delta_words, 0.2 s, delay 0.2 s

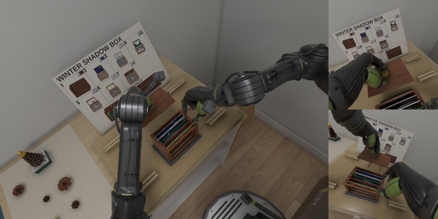R 5 547 315, -32 93 -17, -59 -6 80, 17, tips 15 24 125, 15 69 125, 6 43 72, -10 41 63, -22 40 57. L -135 543 372, 28 93 24, 67 -1 -75, 13, tips 14 -30 124, 23 -58 126, 6 -57 125, -10 -43 56, -22 -42 51. Base. Camera 728, -13 84 53, 99 15 0

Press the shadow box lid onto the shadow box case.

R right 66 up 10 away 69 tipnear 1 ccw 3 tipright 2 close 2t500501500i500499500m500500502r500500502l501500502 L right 61 down 8 near 68 tipaway 0 close 12t503477492i497514494m500508496r500500500l500500500 B500500500
